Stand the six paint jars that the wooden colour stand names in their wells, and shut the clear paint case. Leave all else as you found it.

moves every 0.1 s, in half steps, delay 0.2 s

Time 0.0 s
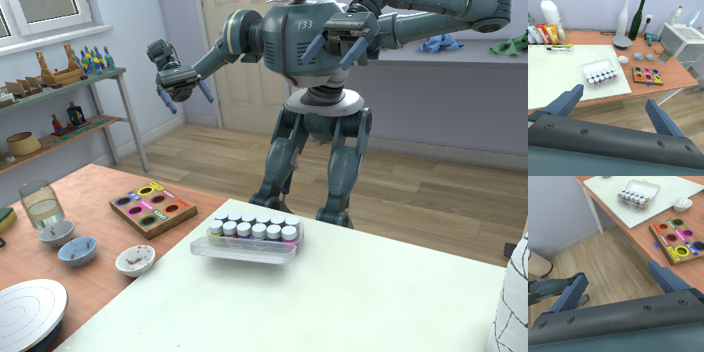C529 R441581525546562436420497440110e410593619 L527546466432553449441503581110e635537509

hold
B503501502
B511505507
B522511513
B533516519
B542520525
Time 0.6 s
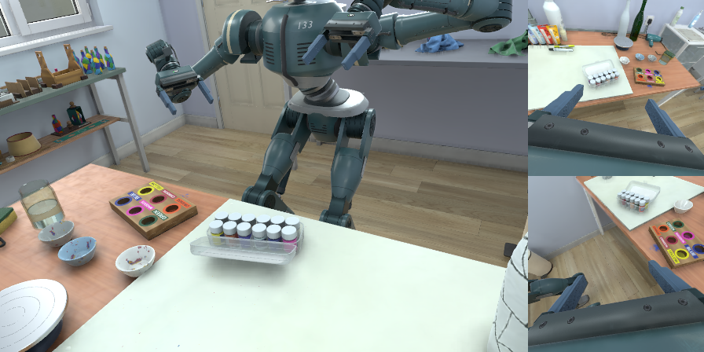C529 R442581519547562437421497438110e408593612 L529546461434553448440503580110e636537506

B549524530
B555528534
B557529536
B558530536
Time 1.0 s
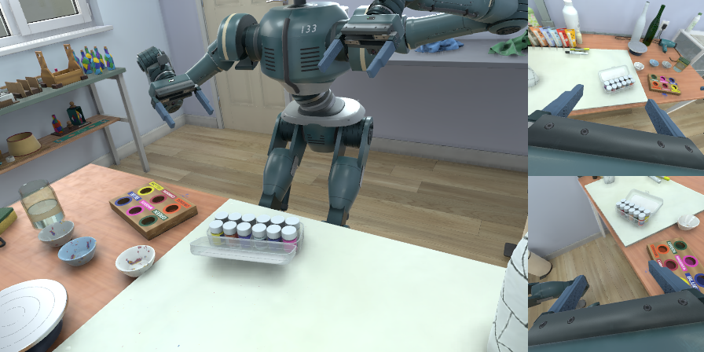C529 R445581493551562441426497433110e406593589 L537546442437553443434503575110e639537497

B558530536
B555528534
B550525531
B543521527
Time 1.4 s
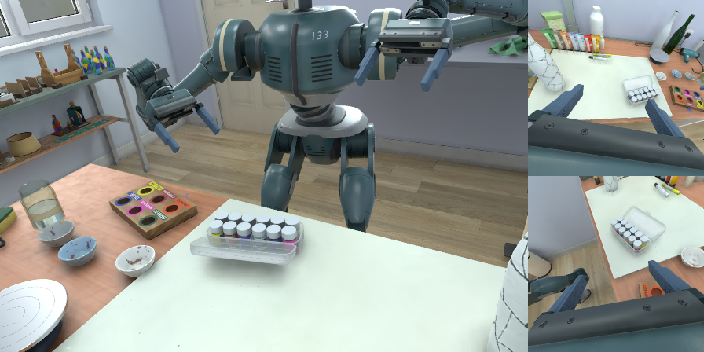C529 R455581456557562447434497425110e405593548 L551546415444554437426502568110e647537481

B535517522
B526512516
B515507509
hold
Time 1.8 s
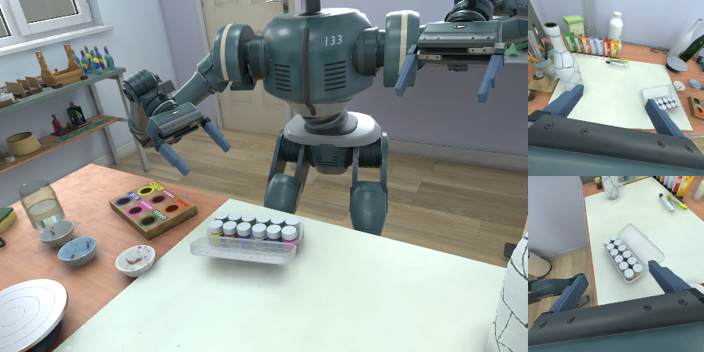C529 R464581432561562451440497420110e408593516 L563547398449554433421502562110e654538470

hold
hold
hold
hold
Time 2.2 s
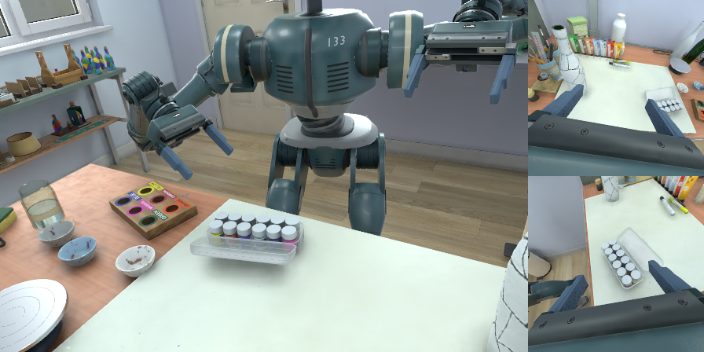C529 R465581429562562452440497420110e408593510 L564546396449553432421503561110e656538468

hold
R514504490503504503460
R529512479508510506460
R548518467514516511460
R562524456519520513460
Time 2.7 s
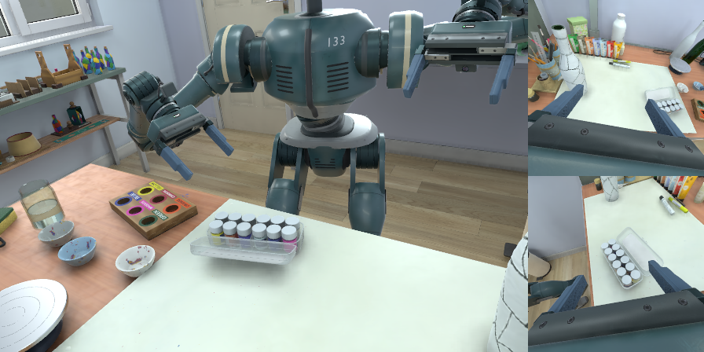C529 R467582427560564452439497421102e409593506 L564546396450553432421503561110e656537468

R570524450520524517460
R570526450520524517460
R571526451520524517466
R569526452519524515500
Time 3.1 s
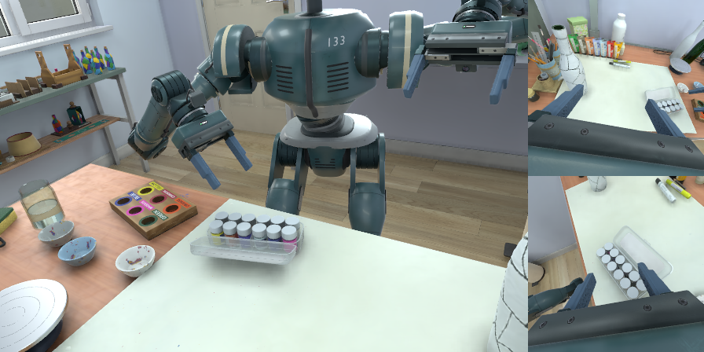C529 R478586419548574453429501430071e414591491 L564546396450554432421503561110e656537468

R569526450519524515500
R563528454519522515500e580486426
R552536464514518512500
R536544474509514508500
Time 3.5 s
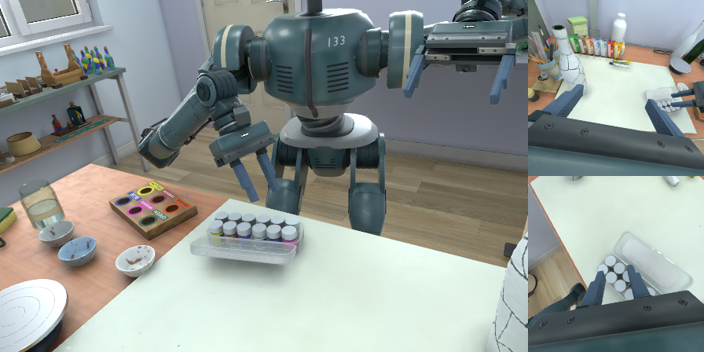C529 R493592408530586458418502443037e429588471 L564546396450554432421503561110e656537468

R517542487505508503500
R507532496
R502520499500500500500
hold
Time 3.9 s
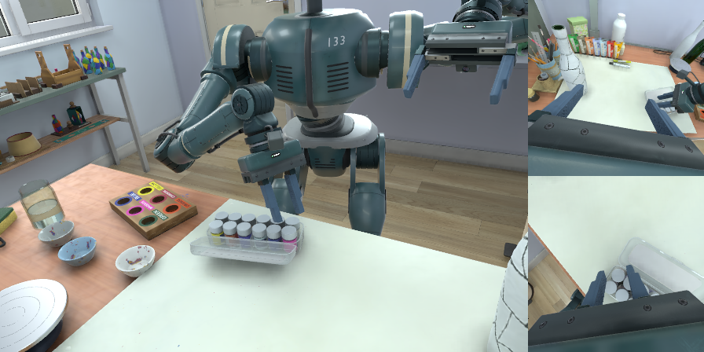C529 R501600402521591463412500452037e439588463 L564546396450554432421503561110e656537468

hold
hold
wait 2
R500510500
R498520501
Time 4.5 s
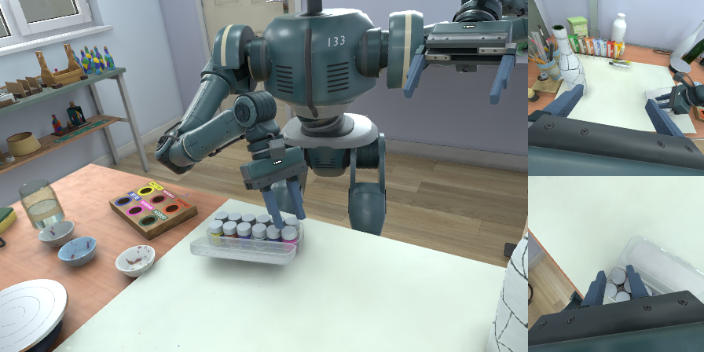C529 R502603402520591463412500452037e439589464 L564546396450553432421503561110e656537468

R498526501
R500526500
R500524500
R500518500
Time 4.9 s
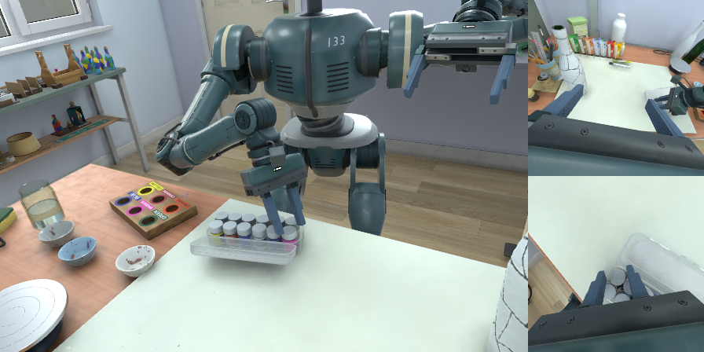C529 R501607402521591463412500452037e439591465 L564546396450553432421503561110e656537468

R500510500
hold
hold
R500500500500500500488
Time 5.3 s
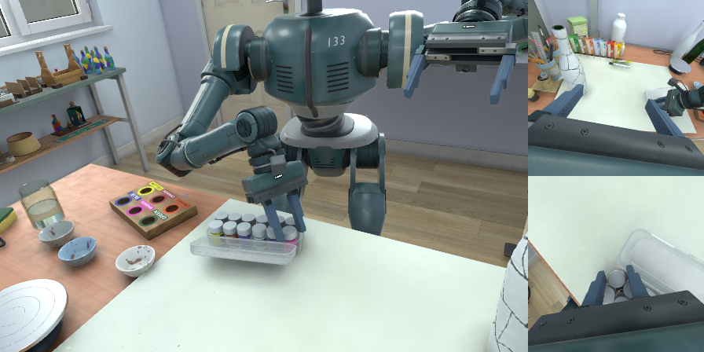C529 R501610402520591463412500452037e439592467 L564546396449553432421503561110e656537468

hold
hold
R500500500500500500494
hold
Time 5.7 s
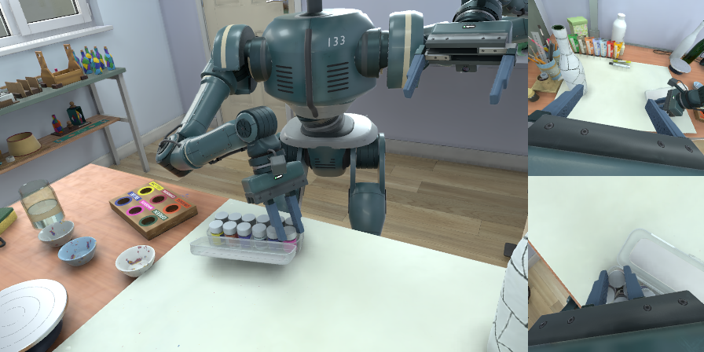C529 R501610402520591463412500452027e438592467 L564546396450553432421503561110e656537468

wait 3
R500478500
R500452500
R500428500
R493420504
R463434517500504500500e467456495
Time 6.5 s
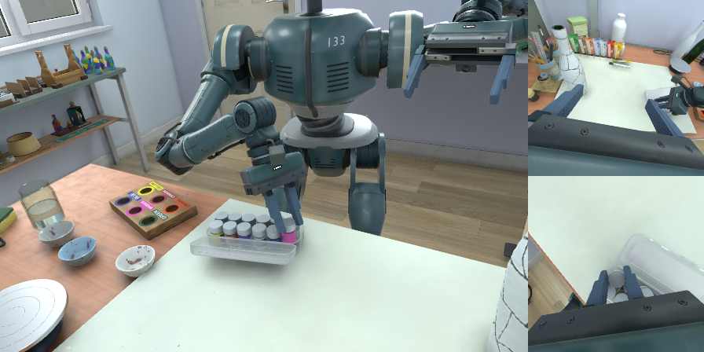C529 R501604402521591463412500452027e439590465 L564546396450553432421503561110e656537468

R430458532500506500500e430456523
R408482542502508499500e411470550
R403496546502508499500e418484562
R401502546502510499500e426498573
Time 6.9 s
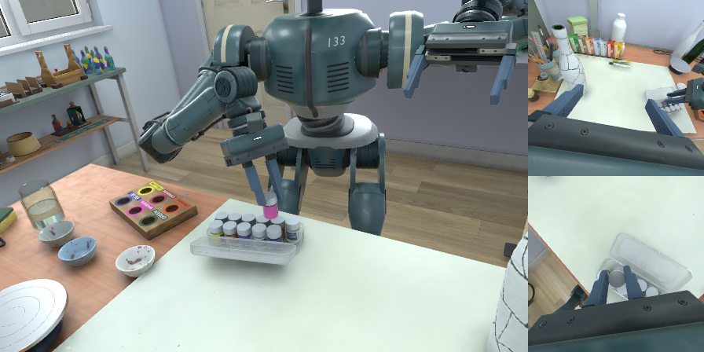C529 R491591407519590462411500455027e431581465 L564546396449553432421503561110e656538468

R401502546500510500500
R401504546501510502500
R401502546501508502500
R399502547502508499500
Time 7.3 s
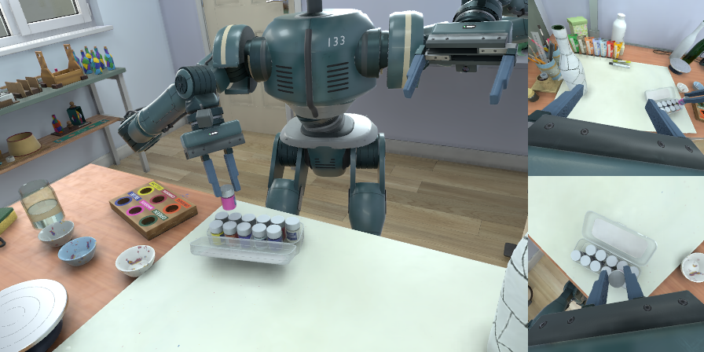C529 R468592418516590461407500462027e412579485 L564546396449553432421502561110e656538468

R400502549502510499500
R401502546500510500500
R401502546500508500500
R399502547500508500500e475462606
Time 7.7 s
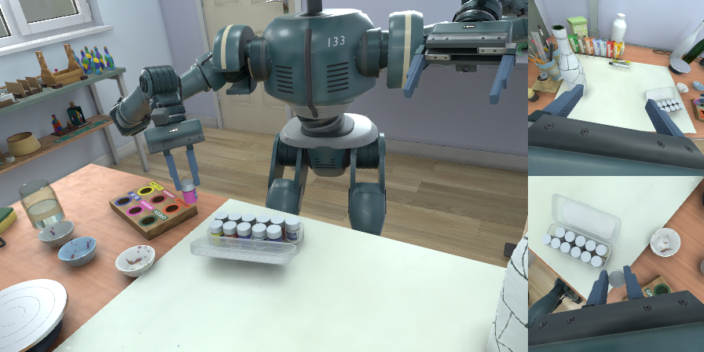C529 R449592427514591460405501468027e403577501 L564546396449553432421502561110e656538468

R399502547500510500500e482452608
R401504546500510500500
R402504548502510501500
R411512544501508502500
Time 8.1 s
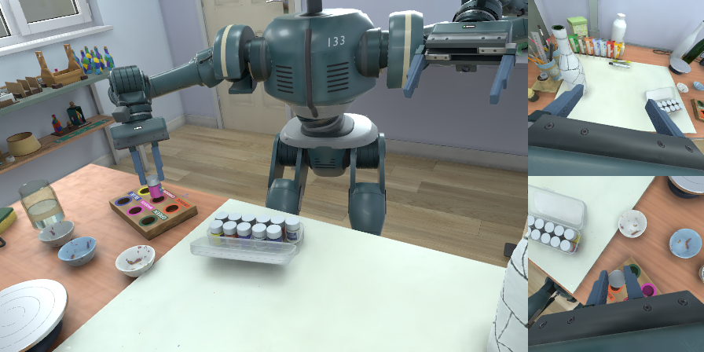C529 R428592438512590459403501474027e397568524 L564546396449553432421502561110e656538468

R425526535500508500500
R451544523500506500500
R476556511
R491552505
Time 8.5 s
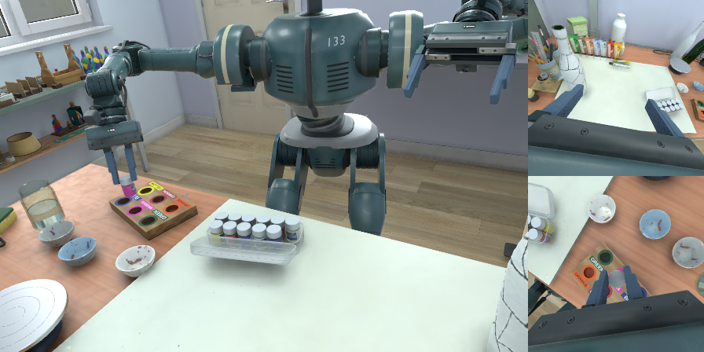C529 R410598446509591459402501480027e399545544 L564546396449553432421502561110e656538468

R499540502
R501522502
hold
R500500500
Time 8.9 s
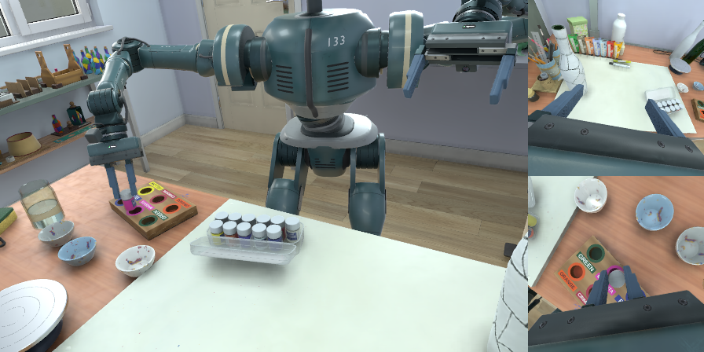C529 R408606447509591459402500480027e399545544 L564546396450553432421503561110e656537468

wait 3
R508496498
R514494498
R512504498
R504518501
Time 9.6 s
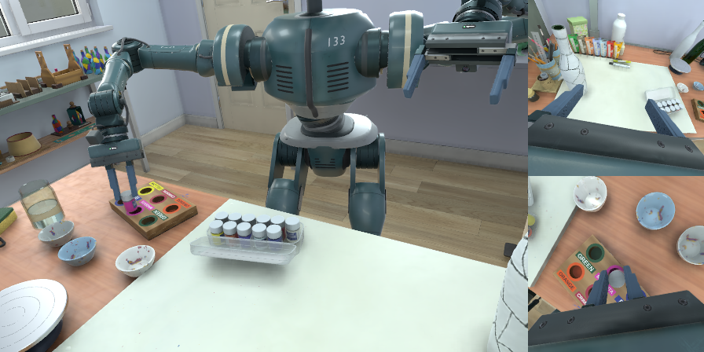C529 R409606447509591459402500480027e398545543 L564546396450553432421503561110e656537468

R502524499
R500522500500500500513
hold
R500504500
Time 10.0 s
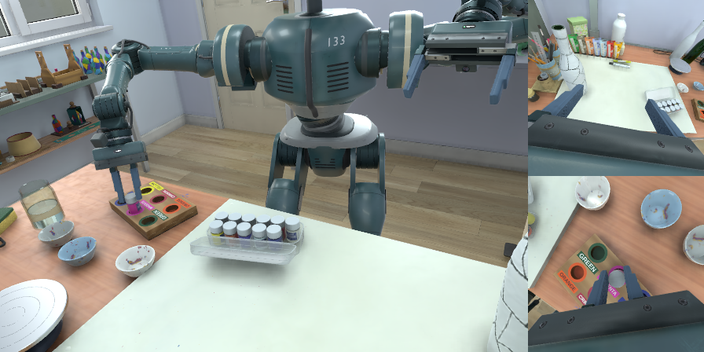C529 R410609447509591459402500480027e398546543 L564546396450553432421503561110e656537468

hold
hold
hold
R500480500
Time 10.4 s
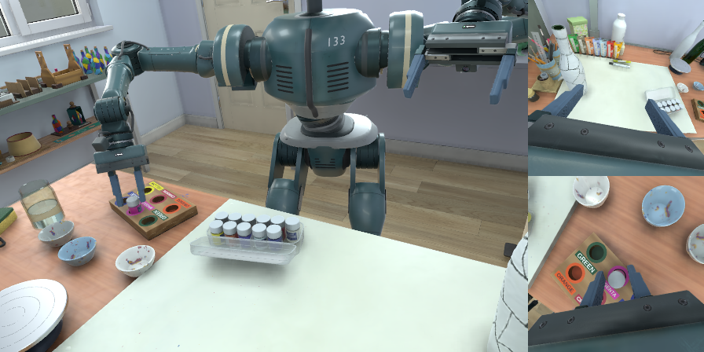C529 R410611447508591459402500480040e398547543 L564546396450553432421503561110e656537468

R503458497
R522438489496496499500
R546436480493494496494
R572456468490490495500
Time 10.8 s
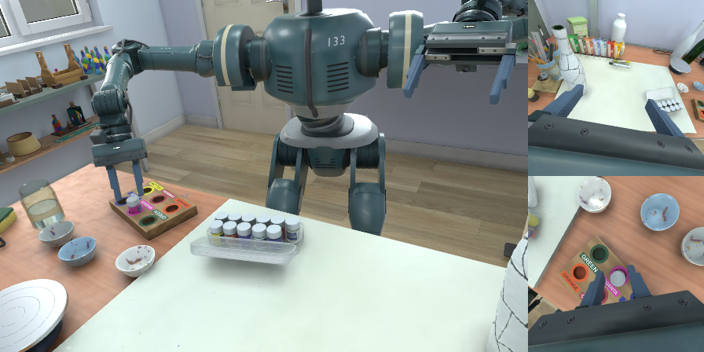C529 R411605446509591459402500480040e398546543 L564546396449553432421503561110e656537468

R588484461488486495500
R596498457486486494500
R597498456484486494500
R600498457484486494500
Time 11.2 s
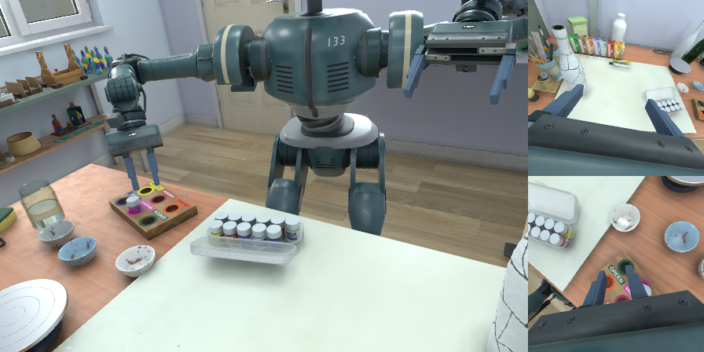C529 R427597439515587452404501472034e397555538 L564546396450554432421503561110e656537468

R600498457486486494500e512570429
R598498458486486494500
R598498458486486494500
R598500458486486494500
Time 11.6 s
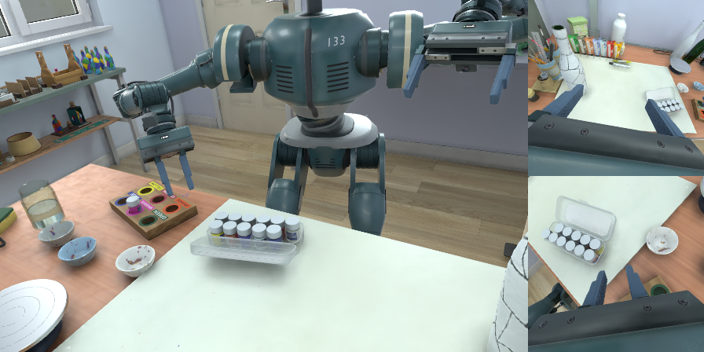C529 R448597430524580445407502462034e398573524 L564546396450553432421503561110e656537468

R593502462486486494500
R576516469488488495500
R556528477491492497500
R529534487
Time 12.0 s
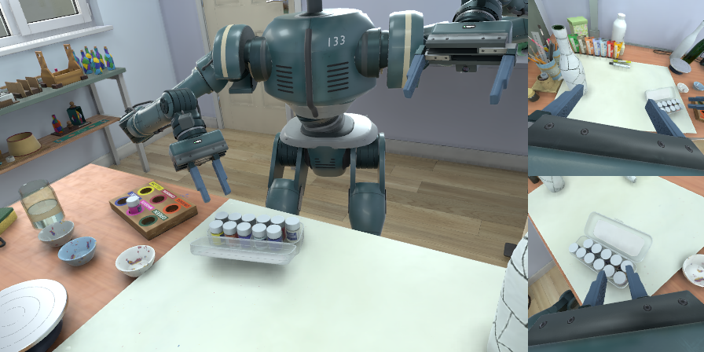C529 R468597421533573440412501453034e405585508 L564546396450554432421503561110e656537468

R511532497
R502518499
R500506500
hold
